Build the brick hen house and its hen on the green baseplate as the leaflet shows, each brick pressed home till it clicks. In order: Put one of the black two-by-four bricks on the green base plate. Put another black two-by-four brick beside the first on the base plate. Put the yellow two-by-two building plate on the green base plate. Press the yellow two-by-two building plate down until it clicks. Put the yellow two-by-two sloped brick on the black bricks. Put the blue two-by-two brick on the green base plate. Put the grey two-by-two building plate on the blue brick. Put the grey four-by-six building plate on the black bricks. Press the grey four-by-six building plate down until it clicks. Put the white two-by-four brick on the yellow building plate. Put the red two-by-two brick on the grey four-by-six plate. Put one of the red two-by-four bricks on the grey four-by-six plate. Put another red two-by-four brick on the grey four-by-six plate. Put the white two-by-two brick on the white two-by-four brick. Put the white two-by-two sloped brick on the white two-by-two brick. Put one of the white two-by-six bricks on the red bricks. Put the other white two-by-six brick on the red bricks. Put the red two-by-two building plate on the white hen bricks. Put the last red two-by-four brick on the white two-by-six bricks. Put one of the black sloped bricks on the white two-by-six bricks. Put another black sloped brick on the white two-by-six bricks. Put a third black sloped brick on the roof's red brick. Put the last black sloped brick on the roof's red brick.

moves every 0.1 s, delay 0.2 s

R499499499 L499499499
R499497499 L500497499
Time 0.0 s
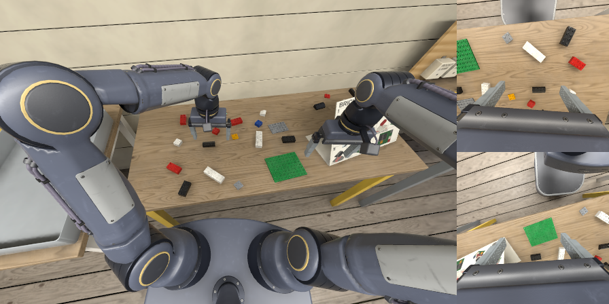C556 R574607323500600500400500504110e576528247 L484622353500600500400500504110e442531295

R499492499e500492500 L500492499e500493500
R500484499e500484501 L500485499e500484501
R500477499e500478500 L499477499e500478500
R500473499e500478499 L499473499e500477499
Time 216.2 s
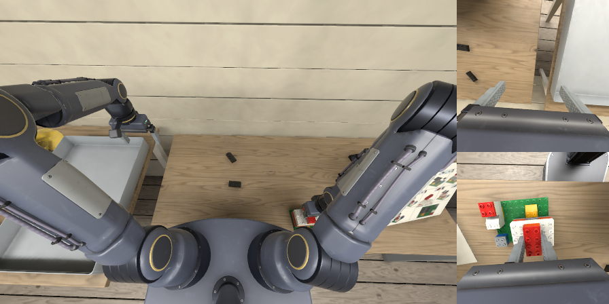C556 R583681295500600500400500494030e582545300 L416630355500600500400500504110e421532287

R500504499
R500504499e496506510
R500503499e496505509
R500503499
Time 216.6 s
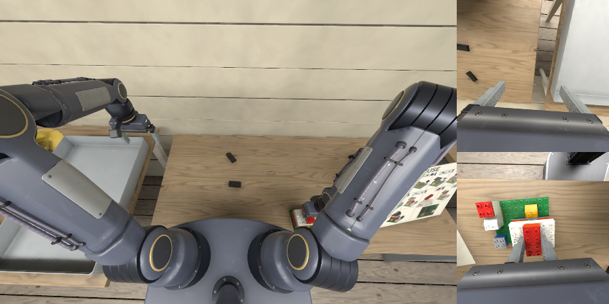C556 R583684295500600500400500494030e581547305 L416630355500600500400500504110e421532287

hold
hold
R500508499
R500512499
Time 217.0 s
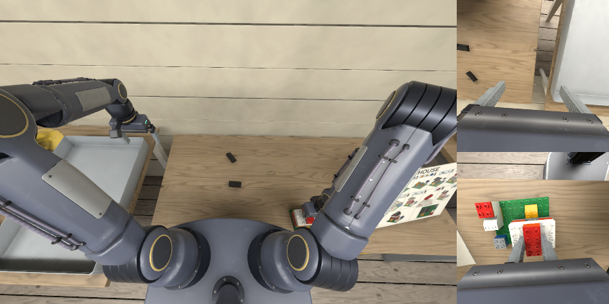C556 R583684295500600500400500494030e581548306 L416630355500600500400500504110e421532287

R500513499
R500514499
hold
R500513499
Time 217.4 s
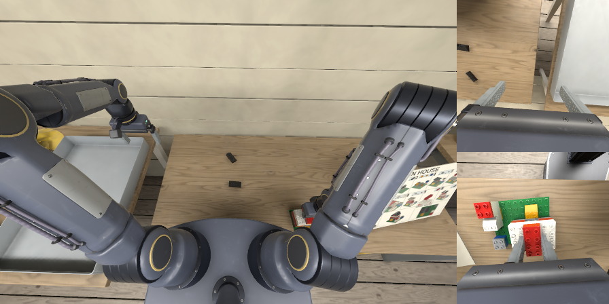C556 R583685295501600500400501494030e580549308 L416631355500600500400500504110e422533288

R500508499
R500503499
R500502499
hold
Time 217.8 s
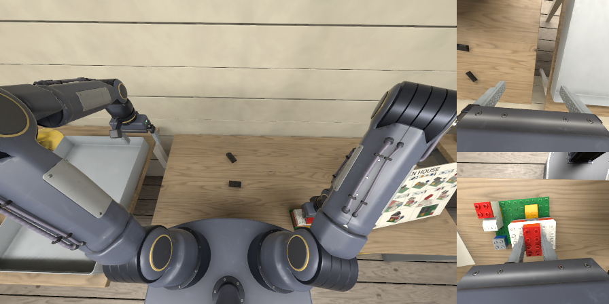C556 R583685295501600500400501494030e580549308 L416630355500600500400500504110e421533288

hold
hold
R500502499500500500511
hold
hold
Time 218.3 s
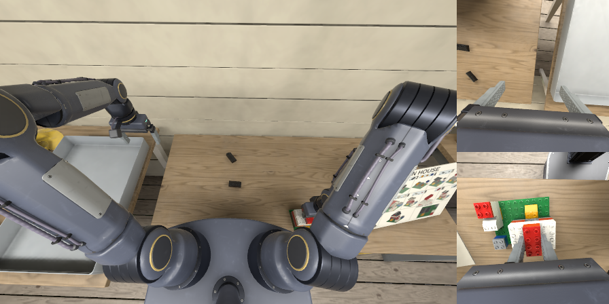C556 R583685295500600500400500494030e580549307 L416630355500600500400500504110e421532287

hold
hold
hold
hold
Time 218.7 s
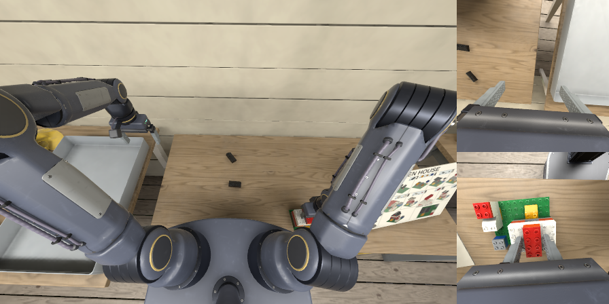C556 R583685295500600500400500494041e580550308 L416630355500600500400500504110e421532287

hold
R499491499500500500540
R498482500
R493476506500501501500
R486477514500502501500
R474485528500506500500
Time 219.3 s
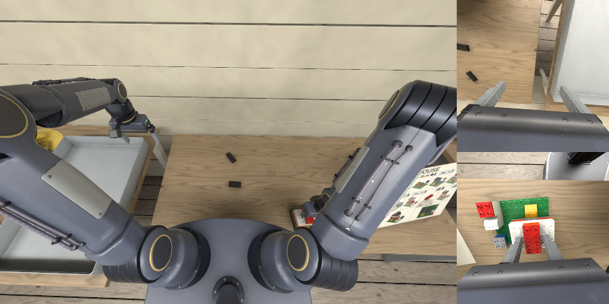C556 R582681295500600500400500494057e581542297 L416630355500600500400500504110e421532287

R461495540500510500500
R455503545499515500500
R455507546500518500500
R455510547501520500500
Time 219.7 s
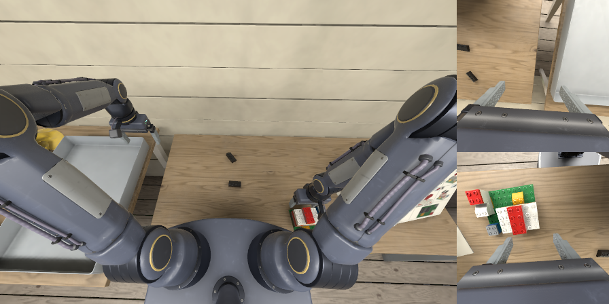C556 R573675307500600500400500502081e575539297 L416630355500600500400500504110e421532287

R456511545501521500500
R455511546500521501500e469518526
R455511546500521501500e471520523
R456511546501521500500e469521522
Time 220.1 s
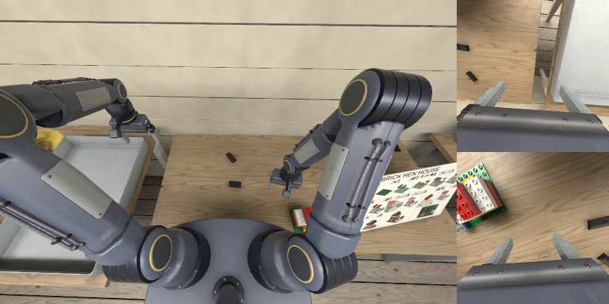C556 R552680329501600500406501534081e556546312 L416630355500600500400500504110e421532287

R455511546501521500500e466522520
R455511547501521500500e465524519
R456511547500520501500e466527517
R457510546501519501500e467529515
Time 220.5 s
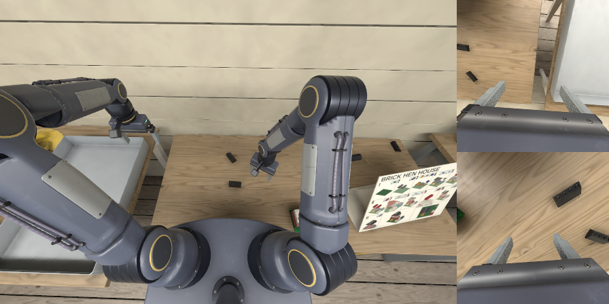C556 R533685349501600500421501561081e543555321 L416630355500600500400500504110e421532287

R457511545501518500500
R458510543501514500500
R461509540501510501500
R472506531501505501500
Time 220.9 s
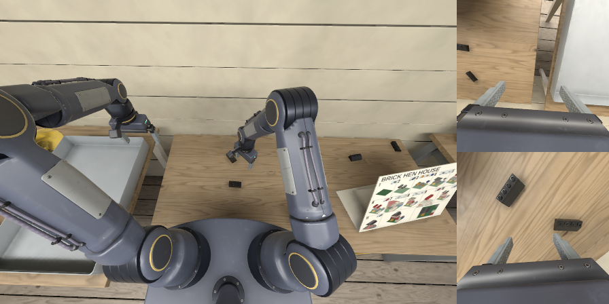C556 R517689366500600499438501578081e532565326 L416630355500600500400500504110e421532287

R483504519
R493501509501500500500
hold
hold
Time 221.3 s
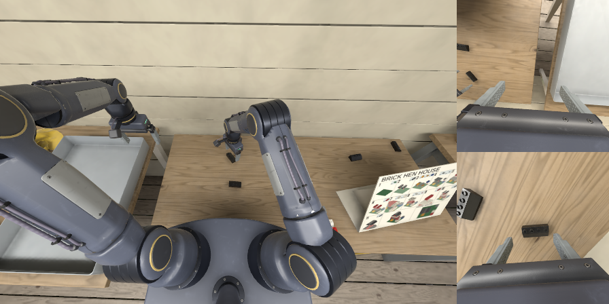C556 R504692380500600500446500584081e524577329 L416630355500600500400500504110e421532286

hold
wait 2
R502499499
hold
R502499499
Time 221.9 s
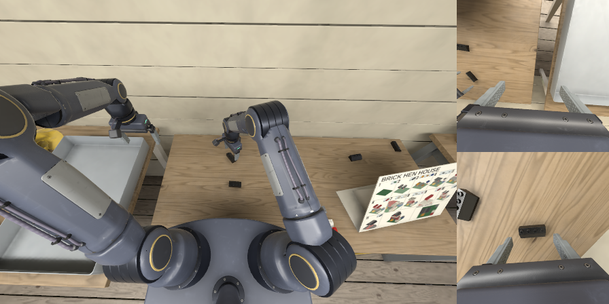C556 R504692380500600500445500584081e524577329 L416630355500600500400500504110e421532287

hold
hold
R500506499
R500513498
R501519498
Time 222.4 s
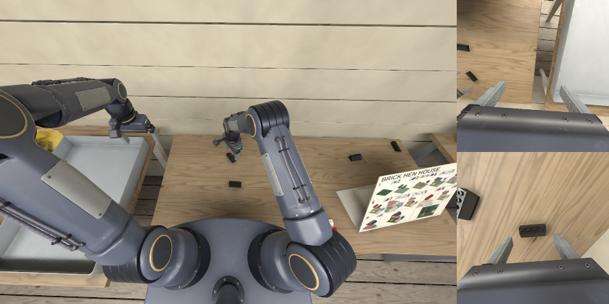C556 R505692380500600500445500584081e524577329 L416630355500600500400500504110e421532287

R501520499
R501516499
R501510499
R500504499
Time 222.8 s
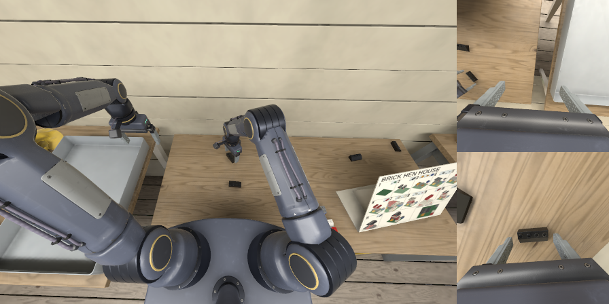C556 R505700380500600500445500584081e523583331 L416630355500600500400500504110e421532286

R500501499
hold
hold
R501499499500500500460
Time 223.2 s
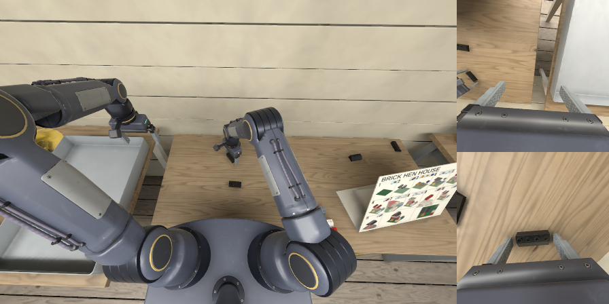C556 R504702380500600500445500584081e523584332 L416630355500600500400500504110e421532286

R501499499500500500460
R501499499500500500460
hold
R501499499500500500460
R501499499500500500460
R501499499500500500490
R501499499500500500490
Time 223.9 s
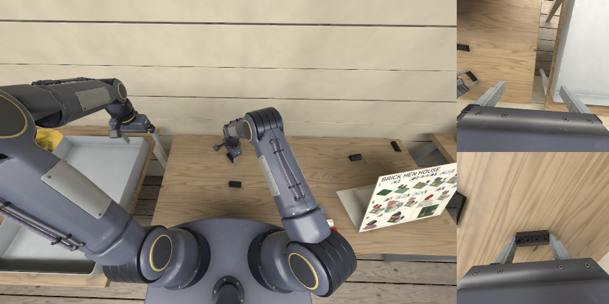C556 R505702380500600500445500584062e523584332 L416630355500600500400500504110e421532287

R500499499500500501490
hold
R501500499
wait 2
R501491499
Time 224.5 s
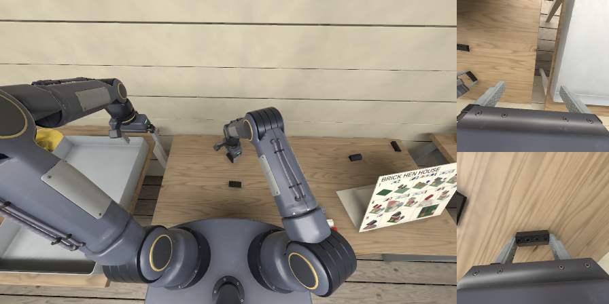C556 R504702380500600500445500584062e523584332 L416630355500600500400500504110e421532287

R504481496
R516472485500501500500
R530470472500503500500
R541473462500505500500
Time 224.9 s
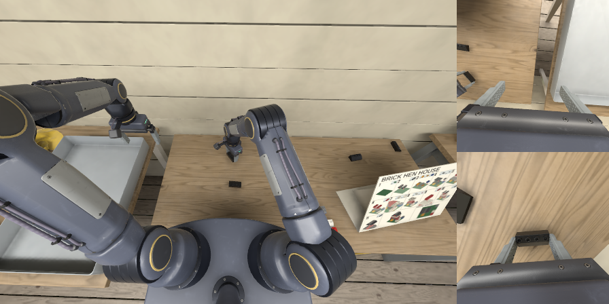C556 R507696377500600500446500584062e525577330 L416630355500600500400500504110e421532286

R547478456500507499500
R550483454499509499500
R550486453499510500500
R550488453500510500500
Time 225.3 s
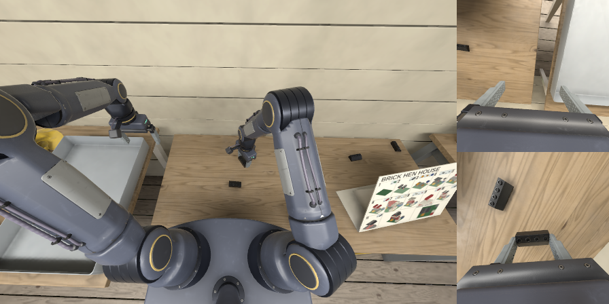C556 R525686360500600500454500589062e535559322 L416630355500600500400500504110e421532287

R551487452500510500500
R549487453499509500500
R550487452499510500500
R550487453499510499500
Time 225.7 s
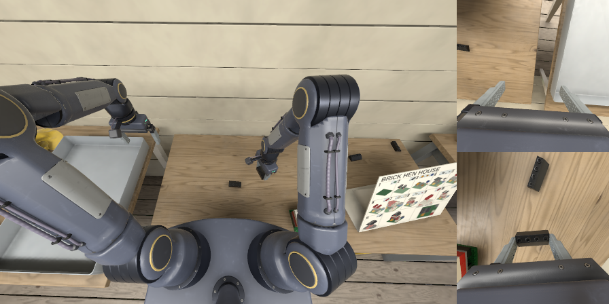C556 R545681341499600500467499594062e548548315 L416630355500600500400500504110e421532287

R549487453500510499500
R549487453500509500500
R550488452500510500500
R550489453499509500500
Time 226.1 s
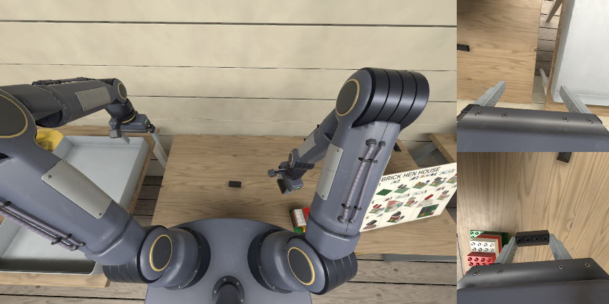C556 R563676323500600500480500598062e559542307 L416630355500600500400500504110e421532287

R548492454499508499500
R545498457499505499500
R539505463500503499500
R525512477
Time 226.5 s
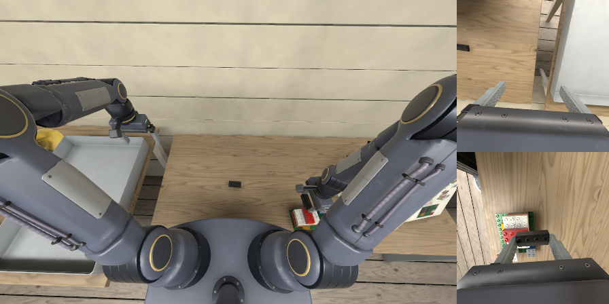C556 R583672304500600500492500600062e575537292 L416630355500600500400500504110e421532287

R510515491
R502511498
R500504499500500500500
hold
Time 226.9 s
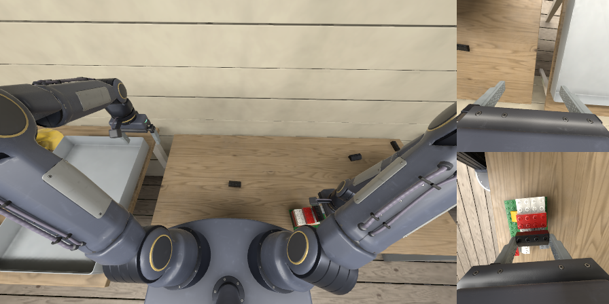C556 R591678295500600500493500600062e587541289 L416630355500600500400500504110e421532287

hold
R500499500
hold
R500500500
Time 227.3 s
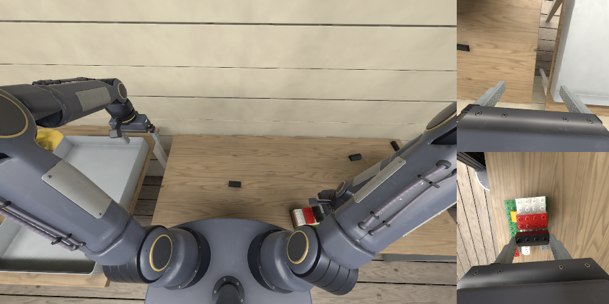C556 R591678295500600500493500600062e587541289 L416630355500600500400500504110e421532287

R501502500
R501505499
R500509499
R499511499
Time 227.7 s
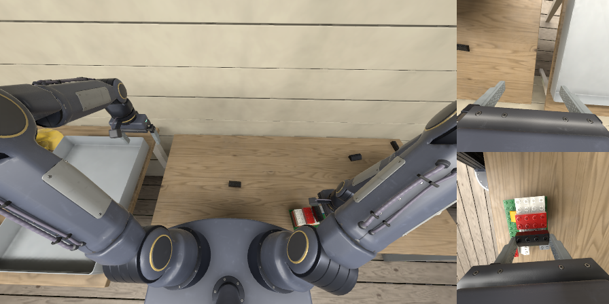C556 R592679296500600500493500600062e588542290 L416630355500600500400500504110e421532287

R499510499
R499507499
R500505499
R500504499
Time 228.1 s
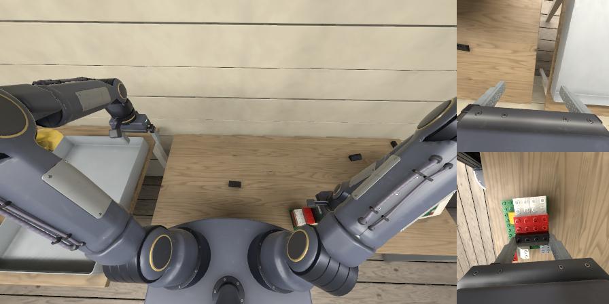C556 R591683295500600500493500600062e591546294 L416630355500600500400500504110e421532287

R500503500
R500503500
hold
hold
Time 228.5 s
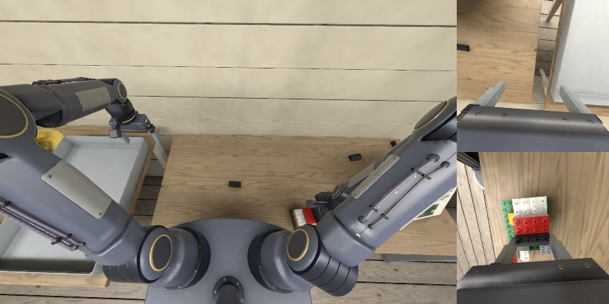C556 R591684296500600500493500600062e592547295 L416630355500600500400500504110e421532287

R500507500
R500512500
R500513500
R500513500
hold
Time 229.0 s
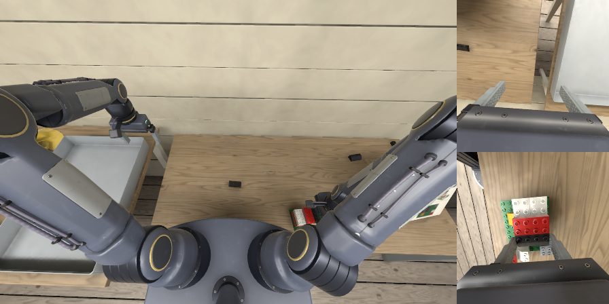C556 R592685296500600500493500600062e592548296 L416630355500600500400500504110e421533288

R500512500
R500507500
R500502499
R500501499
hold
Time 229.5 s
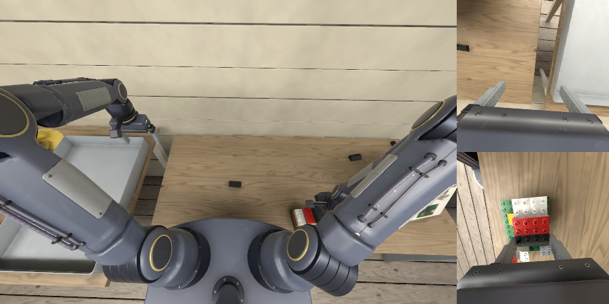C556 R591684296500600500493500600062e592548296 L416630355500600500400500504110e421533287

hold
hold
R500501500500500500511
hold
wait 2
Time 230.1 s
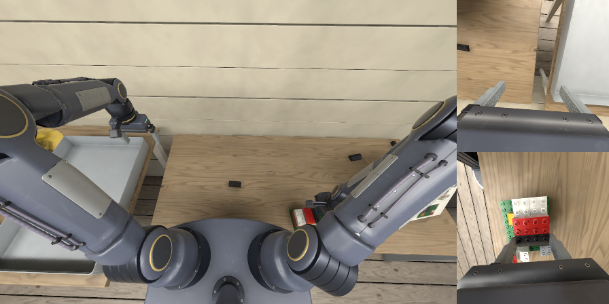C556 R591685296500600500494500600062e592548296 L416630355500600500400500504110e421532287

hold
hold
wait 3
R499500499
hold
